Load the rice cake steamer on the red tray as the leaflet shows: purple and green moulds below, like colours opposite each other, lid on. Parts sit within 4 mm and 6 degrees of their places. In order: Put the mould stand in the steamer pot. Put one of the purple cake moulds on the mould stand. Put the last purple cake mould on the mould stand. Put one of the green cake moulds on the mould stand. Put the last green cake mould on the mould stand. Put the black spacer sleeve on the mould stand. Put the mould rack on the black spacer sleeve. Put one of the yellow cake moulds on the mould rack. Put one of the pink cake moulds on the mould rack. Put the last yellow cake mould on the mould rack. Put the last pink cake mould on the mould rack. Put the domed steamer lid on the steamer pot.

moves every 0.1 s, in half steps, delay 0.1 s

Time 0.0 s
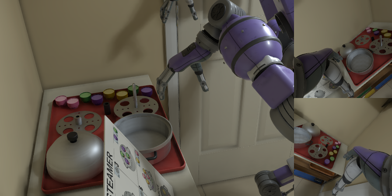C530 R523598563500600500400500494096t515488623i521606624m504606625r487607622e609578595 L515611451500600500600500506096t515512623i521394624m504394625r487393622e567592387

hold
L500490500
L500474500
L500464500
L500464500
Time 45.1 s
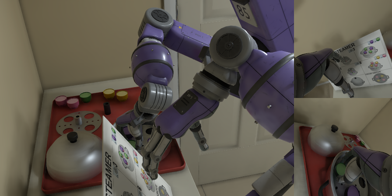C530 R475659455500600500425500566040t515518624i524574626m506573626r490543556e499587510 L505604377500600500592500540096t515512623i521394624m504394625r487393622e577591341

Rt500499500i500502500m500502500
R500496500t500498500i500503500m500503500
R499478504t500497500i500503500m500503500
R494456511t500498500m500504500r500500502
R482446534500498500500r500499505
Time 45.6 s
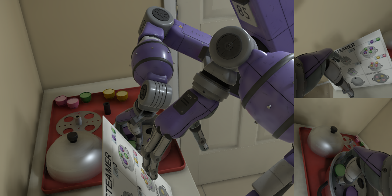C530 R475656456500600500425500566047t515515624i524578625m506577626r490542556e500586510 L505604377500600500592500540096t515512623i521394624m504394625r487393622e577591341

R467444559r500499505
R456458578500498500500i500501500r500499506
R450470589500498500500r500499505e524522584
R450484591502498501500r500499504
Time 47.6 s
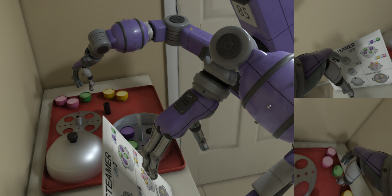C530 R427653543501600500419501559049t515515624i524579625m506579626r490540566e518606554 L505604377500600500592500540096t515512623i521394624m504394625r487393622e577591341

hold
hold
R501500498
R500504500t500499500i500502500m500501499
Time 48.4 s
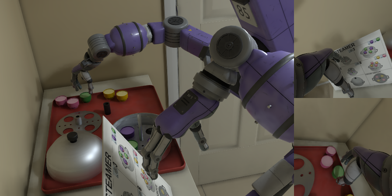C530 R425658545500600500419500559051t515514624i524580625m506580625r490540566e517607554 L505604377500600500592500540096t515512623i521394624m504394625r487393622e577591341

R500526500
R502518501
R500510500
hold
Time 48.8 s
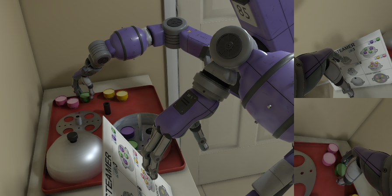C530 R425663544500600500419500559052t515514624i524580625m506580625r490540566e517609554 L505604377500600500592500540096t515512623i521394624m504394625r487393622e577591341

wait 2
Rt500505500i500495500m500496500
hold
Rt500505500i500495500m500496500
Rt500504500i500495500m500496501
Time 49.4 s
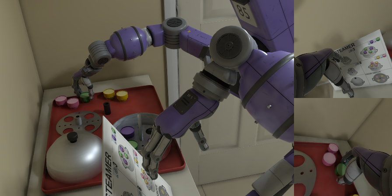C530 R425664544500600500419500559045t515517624i524577625m506577625r490540566e517609554 L505604377500600500592500540096t515512623i521394624m504394625r487393622e577591341

Rt500504500i500495500m500496500
Rt500501500i499499500m501500500
Rt501505499i499498499m500499499
Rt501510498i499496499m500497499r500500497
Rt501512498i499495499m500495499
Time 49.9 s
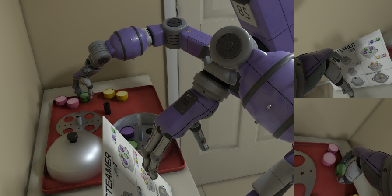C530 R425664544500600500419500559041t515519624i524574625m506575625r490540566e517609554 L505604377500600500592500540096t515512623i521394624m504394625r487393622e577591341

Ri500494499r500500497
R505488498t501511498i500493499m500494499r500500497
R510470491
R526456475r500500497
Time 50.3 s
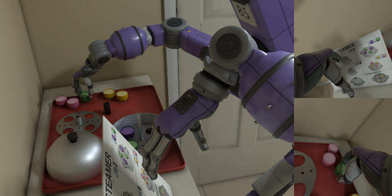C530 R425662544500600500419500559039t515520624i524574625m506575625r490540561e517609554 L505604377500600500592500540096t515512623i521394624m504394625r487393622e577591341

R546454452500498500500
R562456437i499494499r500501497
R572462427500498500500
R575468424501496498500
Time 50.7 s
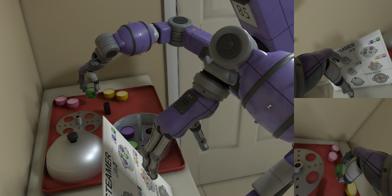C530 R435653534499600500419499558039t515520624i524573625m506575625r490541558e521609557 L505604377500600500592500540096t515512623i521394624m504394625r487393622e577591341

R575472424r500501499
R575476422
R578478421499498497500e497494497
R577480423499496497500r500501499
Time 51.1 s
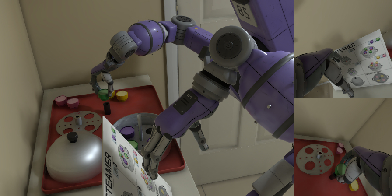C530 R451647518499600500418499557039t515520624i524573625m506575625r490542557e524608559 L505604377500600500592500540096t515512623i521394624m504394625r487393622e577591341

R577482423
R576482420501496498500
R577484418
R575488422
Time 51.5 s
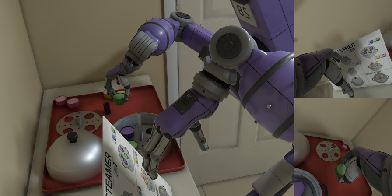C530 R466643502499600500416499554039t515520624i524573625m506575625r490543556e522604556 L505604377500600500592500540096t515512623i521394624m504394625r487393622e577591341

R580490420499498497500
R578494421499496497500
R575500424e482430441
R562508437e486438442
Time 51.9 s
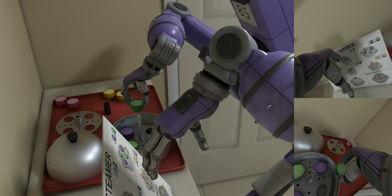C530 R482641486499600500415499553039t515520624i524573625m506575625r490543556e517593548 L505604377500600500592500540096t515512623i521394624m504394625r487393622e577591341

R545514454501498498500
R529514472
R513508487
R503504497
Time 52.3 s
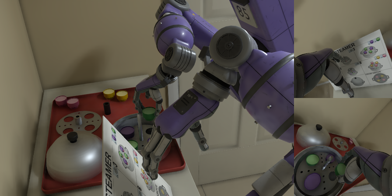C530 R491644477499600501415499552039t515520624i524573625m506575625r490543556e515583538 L505604377500600500592500540096t515512623i521394624m504394625r487393622e577592341

hold
hold
R500518500
R501536498
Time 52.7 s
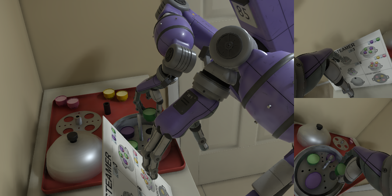C530 R491644477500600500415499552039t515520624i524573625m506575625r490543556e514583538 L505604377500600500592500540096t515512623i521394624m504394625r487393622e577592341

R501546498
R500546500
R500540500
R500532500
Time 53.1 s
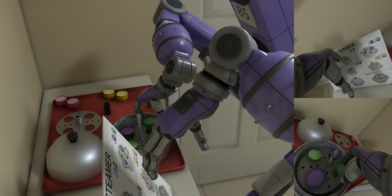C530 R491653477500600501415500552039t515520624i524573625m506575625r490543556e512585536 L505604377500600500592500540096t515512623i521394624m504394625r487393622e577592341

R500524500
R500516500
R500508500
hold
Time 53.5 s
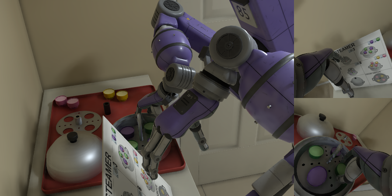C530 R491658477500600501415500552039t515520624i524573625m506575625r490543556e510587535 L505604377500600500592500540096t515512623i521394624m504394625r487393622e577592341

R500500500
hold
Rt500508499i499496500m500496499
R500502500t500503500i500499500m500498500
R500504500t500499500i500501500m500501500
Rt500499500
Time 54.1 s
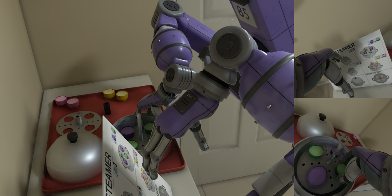C530 R491658477500600500415500552040t515519624i524574626m506575625r490543556e510587535 L505604377500600500592500540096t515512623i521394624m504394625r487393622e577592341

Rt500498500i500502500m500502500
Rt500498500i500503500m500503500
R500496500t500497500i500503500m500503500
R497476501500496500500r500499503
R493452508500492500500r500498506e521500531
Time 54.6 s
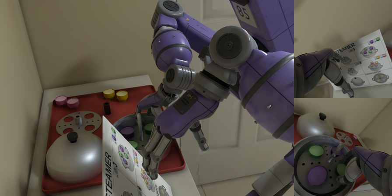C530 R491658477500600501415500552047t515516624i524577625m506578625r490543556e510587535 L505604377500600500592500540096t515512623i521394624m504394625r487393622e577592341

R476436528500488500500r500497506e535516559
R456434548500484500500r500499506e543538578
R437450567500480500500r500500504
R425472576500478500500
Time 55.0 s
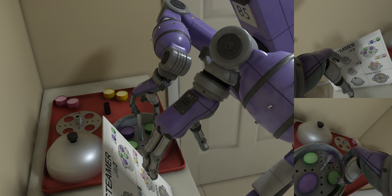C530 R486647482500600500411500545049t515515624i524578625m506579625r490540563e516590545 L506604377500600500592500540096t515512623i521394624m504394625r487393622e577592341

R422492579500478500500r500500502
R421504581500480500500r500500501
R421514583501480503500
R423520583501478503500
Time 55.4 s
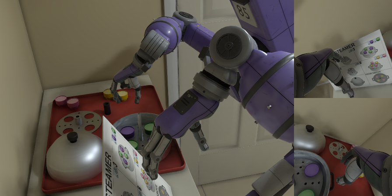C530 R470643498501600499405501531049t515515624i524578625m506579625r490540566e525606559 L505604377500600500592500540096t515512623i521394624m504394625r487393622e577592341

R426524580501478503500
R430530573502482501500
R445530555502486501500
R462526538499488502500
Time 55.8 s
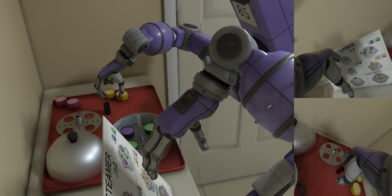C530 R455648515501600500401501516049t515515624i524578625m506579625r490540566e530618564 L505604377500600500592500540096t515512623i521394624m504394625r487393622e577591341

R481516519
R494506506
hold
hold
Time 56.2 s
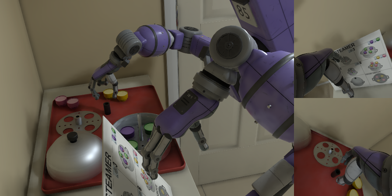C530 R450652520500600500401500511049t515515624i524578625m506579625r490540566e531621565 L505604377500600500592500540096t515512623i521394624m504394625r487393622e577591341

R498518499502500501500t500505500i500495500m500495500
R496536499
R499542497t500505500i500495500m500495500
R501536498t500505500i500497500m500496500
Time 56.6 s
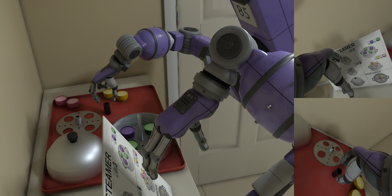C530 R449656520500600501401500511040t515519625i524574625m506575625r490540566e531622565 L505604377500600500592500540096t515512623i521394624m504394625r487393622e577591341

R500528500t500504499m500498499
R500520500t500501500m500498500
Rt500502500i499498500m500498500
R500502500t500506499i499496499m500497499r500500498
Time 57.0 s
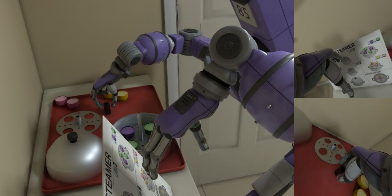C530 R449661520500600500401500511034t515522624i524571625m506572625r490540566e532623565 L505604377500600500592500540096t515512623i521394624m504394625r487393622e577591341

Rt500501500i499500500m500499500r499500500
Rt500498500i500501500m500501500r500500501
Rt500500501i501499501m500499501r500500501
Rt500504500i501496500m500496500
Ri500495500m500495500
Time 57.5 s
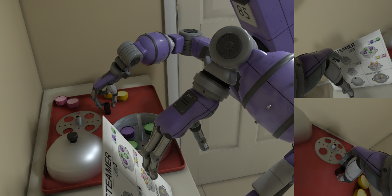C530 R449661520500600500401500511031t515524624i524570625m506570625r490540566e532623565 L505604377500600500592500540096t515512623i521394624m504394625r487393622e577591341

Rt500505500i500494500m500495500
Rt500504500i500495500m500495500
Rt500504500i500494500m500495500
Rt500499500m500495500
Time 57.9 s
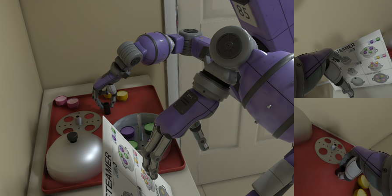C530 R449661520500600500401500511019t515529624i524563626m506564625r490540566e532623565 L505604377500600500592500540096t515512623i521394624m504394625r487393622e577591341

Rt500503499i499498499m500499499
Rt501509498i499497499m500498499r500500498
Rt501514496i499496498m500497498r500500497
R500496500r500500497
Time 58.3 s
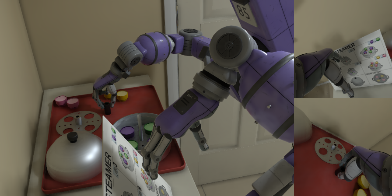C530 R449661520500600500401500511018t515529624i524561626m506562625r490540566e532623565 L505604377500600500592500540096t515512623i521394624m504394625r487393622e577591341

R504478495500496500500i499493498m500494498r500500497
R509458486500492500500r500500497
R520442467500486500500r500500497
R533434448500480500500
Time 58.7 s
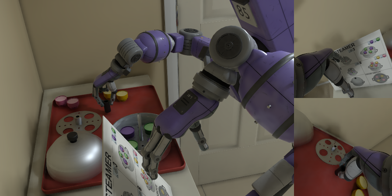C530 R450657519500600500400500508016t515531624i524561626m507562625r490540561e532623565 L505604377500600500592500540096t515512623i521394624m504394625r487393622e577591341

R542434434500476500500t501511497r500501497
R547438425501474498500
R548442421501474498500
R548446421498474499500i499494498r500501498
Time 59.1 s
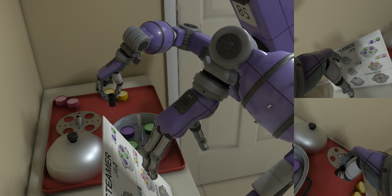C530 R458644506499600501400499492016t515531624i524561626m507562625r490541558e529616563 L505604377500600500592500540096t515512623i521394624m504394625r487393622e577591341

R551448418498474499500e483452482
R552450416498474499500
R552456416501474498500
R552458416500474500500
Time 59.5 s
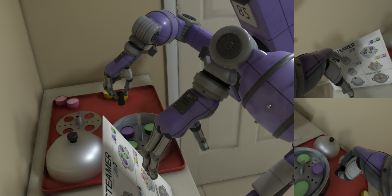C530 R469633489499600501404500474016t515531624i524561625m507562625r490542556e526606560 L505604377500600500592500540096t515512623i521394624m504394625r487393622e577591341

R552464416498476499500
R548472421498478499500
R537490441499482497500
R527504459498486499500
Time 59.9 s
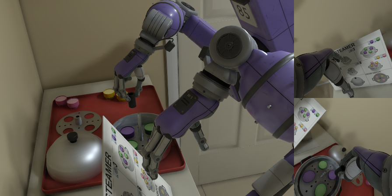C530 R479625472499600501410500457016t515531624i524561625m507562625r490542556e523593553 L505604377500600500592500540096t515512623i521394624m504394625r487393622e577591341

R512508479
R503504492500498500500
R500500500
hold
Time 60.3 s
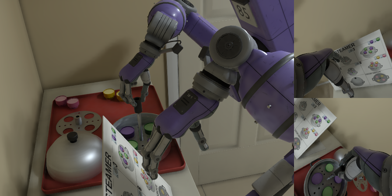C530 R483626466499600501412500452016t515531624i524561625m507562625r490542556e522589550 L505604377500600500592500540096t515512623i521394624m504394625r487393622e577591341

R499500502
R501510503496500505500
R503518503495500509500
R503522503497500508500
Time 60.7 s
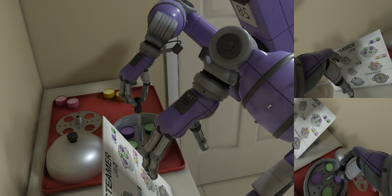C530 R483627466498600500412498452016t515531624i524561625m507562625r490542556e522590551 L505604377500600500592500540096t515512623i521394624m504394625r487393622e577591341

R502522501499500504500
R500528500
R500534500e492522504
R500544500
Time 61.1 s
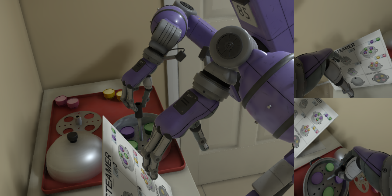C530 R483632466495600498413495452016t515531624i524561625m507562625r490542556e523594553 L505604377500600500592500540096t515512623i521394624m504394625r487393622e577591341

R500552500
R500558500
R500562500
R500556500
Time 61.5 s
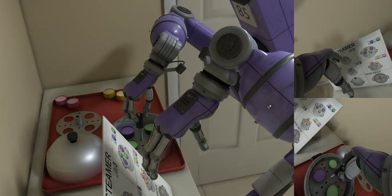C530 R483642466495600498413495452016t515531624i524561625m507562625r490542556e521598554 L505604377500600500592500540096t515512623i521394624m504394625r487393622e577592341

R500544500
R502530501
R502522501
R499512502
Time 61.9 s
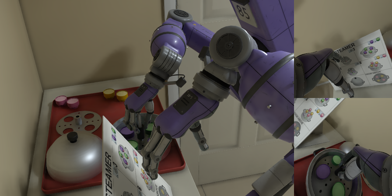C530 R483652466495600498413495452016t515531624i524561625m507562625r490542556e520601554 L505604377500600500592500540096t515512623i521394624m504394625r487393622e577592341

hold
hold
hold
R500502500t501506499i499497499m500497499
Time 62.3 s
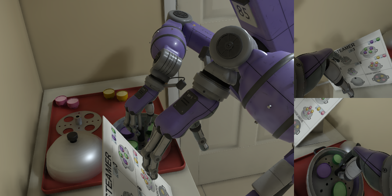C530 R483653466495600498413495452016t515531624i524561625m507562625r490542556e520602554 L505604377500600500592500540096t515512623i521394624m504394625r487393622e577592341

Rt500501500i500499500m500499500
R500502500t500499500i500501500m500501500
Rt500499500i500502500m500502500
R500502500t500498500i500502500m500502500
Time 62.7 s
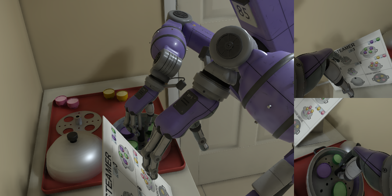C530 R483653466495600498413495452019t515529624i524563626m507563626r490542556e520602554 L505604377500600500592500540096t515512623i521394624m504394625r487393622e577592341

R500498500t500497500i500503500m500503500
R500476500t500493500i500508500m500507500r500499504
R500448500t500495500r500498506
R500418500i499504500r500498506
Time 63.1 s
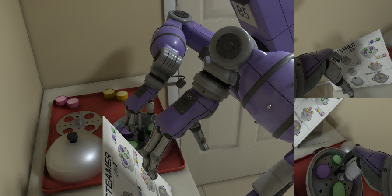C530 R483650466495600498413495452029t515524624i524569626m507569626r490541558e520602554 L505604377500600500592500540096t515512623i521394624m504394625r487393622e577592341

R497402501r500499505
R487396506501502498500r500500504
R473400516e506474494
R446428534501502498500
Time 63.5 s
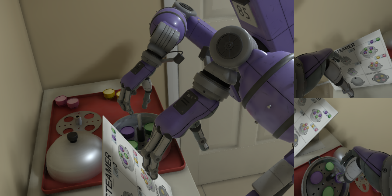C530 R481630467495600498412495452033t515523624i523571626m507571626r490540565e522595553 L506604377500600500592500540096t515512623i521394624m504394625r487393622e577592341

R423466552501504498500r500500501
R410502560501504498500
R407524561501504498500
R410540558503504499500
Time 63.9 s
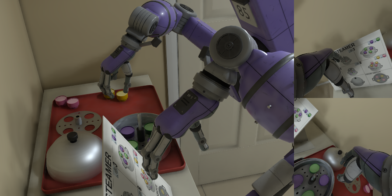C530 R465624478497600499411497454033t515523624i523571626m507571626r490540566e523596554 L505604377500600500592500540096t515512623i521394624m504394625r487393622e577592341

R415550556
R418556554500504500500
R418560554500504500500
R421562551502504501500
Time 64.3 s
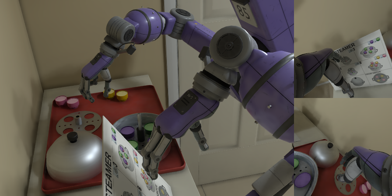C530 R448635490499600499410498457033t515523624i523571626m507571626r490540566e521601555 L505604377500600500592500540096t515512623i521394624m504394625r487393622e577592341

R422564549502504501500
R427564547501504498500
R432562544
R443554537500502500500
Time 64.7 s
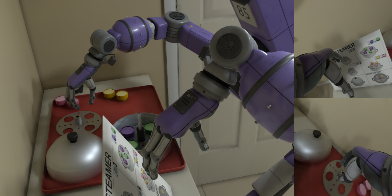C530 R432648500500600500409500459033t515523624i523571626m507571626r490540566e517602552 L505604377500600500592500540096t515512623i521394624m504394625r487393622e577591341

R459540526
R479522512501502503500
R492508504
hold
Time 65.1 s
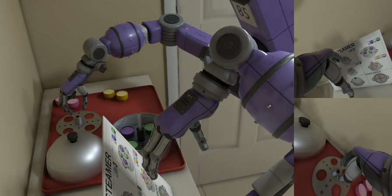C530 R425655505500600500409500460033t515523624i523571626m507571626r490540566e513604549 L505604377500600500592500540096t515512623i521394624m504394625r487393622e577591341

hold
R498518499t500501500i500499500m500499500
R496536499
R498542499
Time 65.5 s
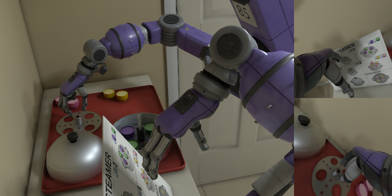C530 R425657505500600500408500460032t515523624i523570626m507571626r490540566e513604548 L506604377500600500592500540096t515512623i521394624m504394625r487393622e577591341

R501534498
R501526498
R500518500
hold
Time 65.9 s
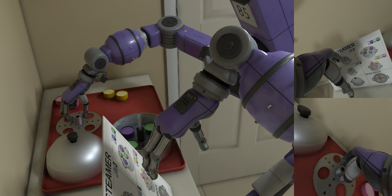C530 R424664505500600500408500460032t515523624i523570626m507570626r490540566e512606548 L505604377500600500592500540096t515512623i521394624m504394625r487393622e577591341

hold
R500500500
hold
Rt500502500i500496500m500496500
Rt500505500i500494500m500494500
Ri500494499m500494499
